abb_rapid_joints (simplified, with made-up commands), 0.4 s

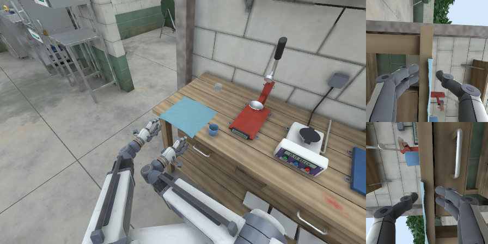R joints -42 64 51 -90 -89 -64, 531 -67 -15, 67 -74 -1, 0 1 -100, 34, tips 0 -27 146, 12 25 147, -12 25 147. L joints 8 65 64 113 -50 56, 679 82 -14, 79 -61 0, -1 -1 100, 34, tips 0 27 145, 12 -24 147, -12 -24 146. Torso joints 562. Camera 41 -7 654, 69 -7 -72, -10 -100 0
T_ROB_R: MoveAbsJ [-41.9,64.2,51.0,-89.9,-89.5,-63.9], v10, fine, tool0;
T_ROB_R: g_MoveTo 34.3;
T_ROB_R: Set_thumb [0.0,-26.6,145.5];
T_ROB_R: Set_index [11.5,24.8,146.6];
T_ROB_R: Set_middle [-11.5,24.9,146.7];
T_ROB_L: MoveAbsJ [7.8,64.9,64.2,113.1,-50.4,55.8], v10, fine, tool0;
T_ROB_L: g_MoveTo 34.0;
T_ROB_L: Set_thumb [0.0,26.6,145.5];
T_ROB_L: Set_index [11.5,-24.5,146.7];
T_ROB_L: Set_middle [-11.5,-24.4,146.3];
Set_torso [562.2];

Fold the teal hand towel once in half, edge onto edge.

T_ROB_R: MoveAbsJ [-38.8,66.1,47.2,-91.2,-86.6,-65.7], v80, fine, tool0;
T_ROB_R: g_MoveTo 34.4;
T_ROB_R: Set_thumb [0.0,-26.3,144.9];
T_ROB_R: Set_index [11.5,25.2,146.9];
T_ROB_R: Set_middle [-11.5,25.2,146.7];
T_ROB_L: MoveAbsJ [5.7,66.9,74.1,113.0,-47.9,57.3], v100, fine, tool0;
T_ROB_L: g_MoveTo 34.1;
T_ROB_L: Set_thumb [0.0,27.2,145.7];
T_ROB_L: Set_index [11.5,-24.8,146.8];
T_ROB_L: Set_middle [-11.5,-24.6,146.5];
